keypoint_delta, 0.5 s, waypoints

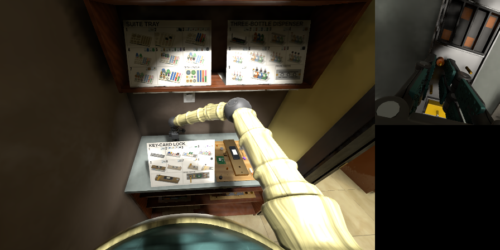R -97 813 709, 0 100 0, 5 0 -100, 17. Base. Camera 845, 0 65 76, 100 0 0

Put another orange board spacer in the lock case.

R528453499 B500500500
